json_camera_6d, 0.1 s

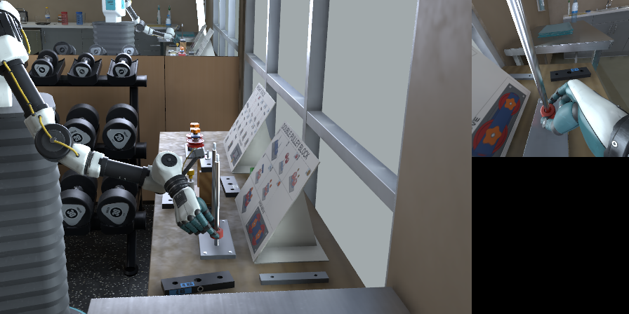R -53 192 1430, 67 72 18, -6 30 -95, 16, tips 15 24 124, 16 66 126, 7 45 63, -10 43 56, -22 42 51. Base. Camera 661, 2 -95 -30
{"arm": {"position": [-0.053, 0.192, 1.430], "rotation": [0.743, -0.624, -0.242, -0.060, 0.297, -0.953], "gripper": 0.016, "thumb": [0.015, 0.024, 0.124], "index": [0.016, 0.066, 0.126], "middle": [0.007, 0.045, 0.063], "ring": [-0.010, 0.043, 0.056], "little": [-0.022, 0.042, 0.051]}, "base": [0.000, 0.000, 0.000]}

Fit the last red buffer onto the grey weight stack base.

{"arm": {"position": [-0.053, 0.210, 1.436], "rotation": [0.743, -0.624, -0.242, -0.060, 0.297, -0.953], "gripper": 0.001, "thumb": [0.016, 0.039, 0.120], "index": [0.017, 0.051, 0.121], "middle": [0.007, 0.045, 0.063], "ring": [-0.011, 0.043, 0.055], "little": [-0.021, 0.041, 0.051]}, "base": [0.000, 0.000, -0.001]}
